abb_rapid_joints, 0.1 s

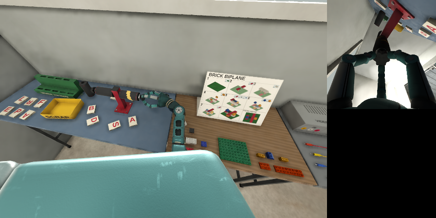R joints -80 27 78 77 -46 -161, -51 570 147, -96 27 0, -27 -96 -3, 31, tips 0 -24 151, 21 12 151, -20 12 151. Torso joints 565. Base. Head 86 52. Camera 34 75 653, 4 61 -79, 100 -7 0
MoveAbsJ [-80.5,26.7,78.3,76.7,-45.5,-161.3], vmax, fine, tool0;
g_MoveTo 31.3;
Set_thumb [0.0,-24.4,151.1];
Set_index [21.0,12.1,151.4];
Set_middle [-20.1,11.6,151.2];
Set_torso [564.7];
Set_base [0.0,0.0,0.0];
Set_head [86.0,52.0];

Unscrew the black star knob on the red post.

MoveAbsJ [-80.6,27.0,77.9,75.6,-45.7,-160.0], vmax, fine, tool0;
g_MoveTo 18.8;
Set_thumb [0.0,-24.0,150.6];
Set_index [20.1,11.7,150.9];
Set_middle [-19.1,11.1,150.7];
Set_head [85.9,52.0];
